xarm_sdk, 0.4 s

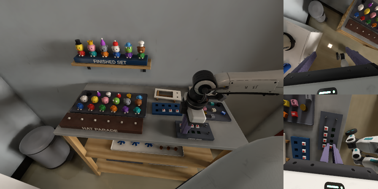R 314 -350 38, 0 0 -100, -83 55 0, 13. L 508 302 312, 0 0 -100, 0 -100 0, 128. Base. Head -29 42. Camera 143 -40 518, 65 -36 -67, -48 -88 0
right.set_servo_cartesian([313.7, -350.4, 38.1, -179.9, -0.2, -123.6])
right.set_gripper_position(86)
left.set_servo_cartesian([508.2, 302.1, 311.8, 180.0, 0.0, 0.1])
left.set_gripper_position(850)
base.move(0.0, 0.0, 0.0)
head.move(-28.7, 42.1)

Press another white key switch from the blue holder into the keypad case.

right.set_servo_cartesian([316.9, -350.9, 57.3, -179.9, -0.2, -123.6])
left.set_servo_cartesian([508.2, 302.2, 311.3, 180.0, 0.0, 0.1])
base.move(-0.1, 0.0, 0.0)
